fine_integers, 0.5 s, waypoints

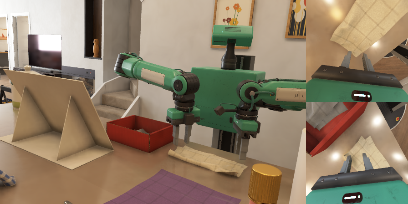R 545 24 971, -7 -4 -100, -86 50 4, 36. L 502 226 967, 1 0 -100, -86 -50 -1, 36. Base. Camera 1329 427 1286, -81 -55 -20, -57 82 6
54463,2401,97128,15249,-26527,-21,3571,50190,22563,96659,-27162,15610,-163,3635,0,0,0

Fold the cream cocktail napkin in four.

58761,8439,98126,7100,-28960,48,3571,49963,22205,97268,-30546,7061,-536,3635,0,-5,-2
